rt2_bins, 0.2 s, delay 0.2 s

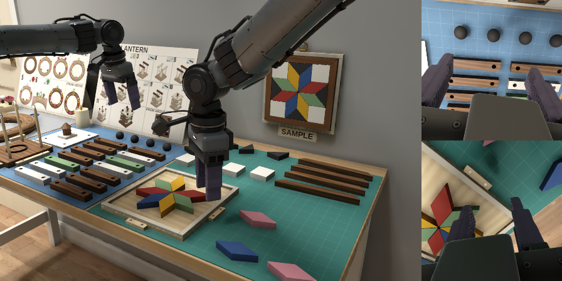R 87 -263 881, 0 0 -100, -63 -78 0, 48. L 326 186 940, 16 -2 -99, -11 -99 0, 94. Base. Camera -453 -603 1219, 80 49 -35, 52 -85 -1

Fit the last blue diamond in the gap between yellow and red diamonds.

0 110 99 122 128 128 92 125 128 128 128 128 128 128 0 128 128 128
